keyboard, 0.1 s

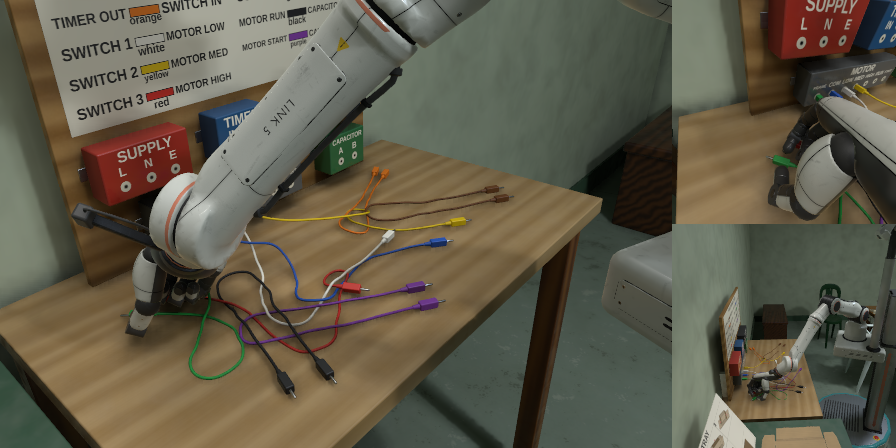R -297 490 647, -47 88 -2, -4 0 100, 10, tips 24 44 154, 25 90 157, 9 61 105, -14 57 94, -30 55 85. Base. Camera 497, -2 48 88, 100 4 0

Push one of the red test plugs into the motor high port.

> f1 s3
